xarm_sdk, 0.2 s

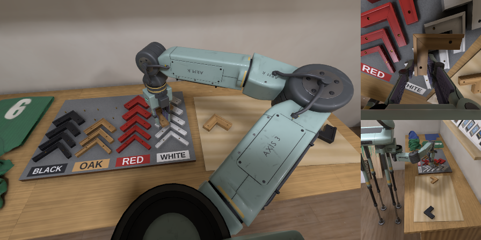R 617 11 89, 0 0 -100, 47 -88 0, 29. Base. Head -8 50. Camera 232 -11 526, 64 -9 -77, -14 -99 0
arm.set_servo_cartesian([616.8, 10.9, 89.0, 180.0, 0.3, 27.8])
arm.set_gripper_position(207)
base.move(0.0, 0.0, 0.0)
head.move(-8.1, 49.9)

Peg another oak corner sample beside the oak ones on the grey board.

arm.set_servo_cartesian([638.2, 77.3, 89.6, 179.9, 0.1, 11.2])
arm.set_gripper_position(151)
base.move(0.0, -0.1, 0.0)
head.move(-8.0, 49.9)
